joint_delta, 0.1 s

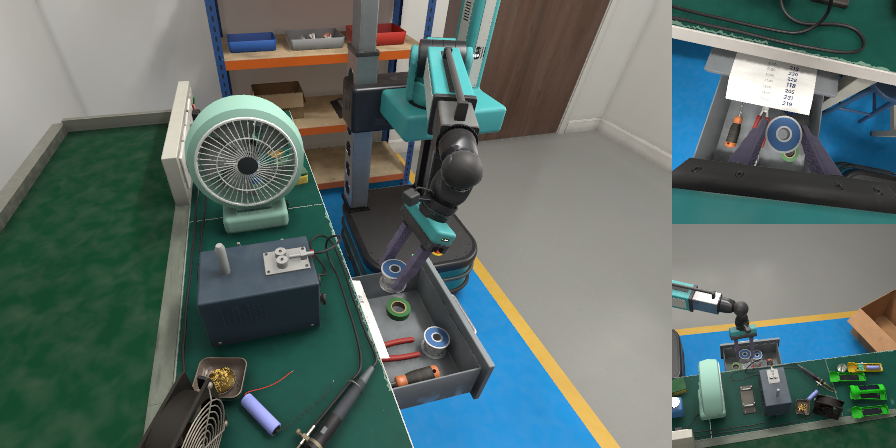R joints 22 88 100 -23 -78 68, 633 -343 202, 2 -42 -91, -100 -6 0, 60. Torso joints 432. Camera 1158 -603 812, -75 19 -64, 24 97 1

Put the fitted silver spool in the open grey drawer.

R501452507492537535490
